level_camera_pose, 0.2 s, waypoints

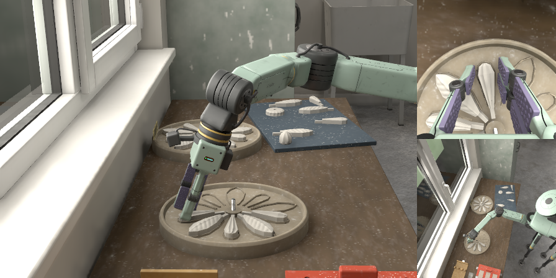R -58 532 1191, -36 93 -2, -7 0 100, 35. Base. Camera 582, -1 31 95, 100 3 0
R486633548464593498493500600035 B500500500

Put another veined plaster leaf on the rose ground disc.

R486631548464593498493500600040
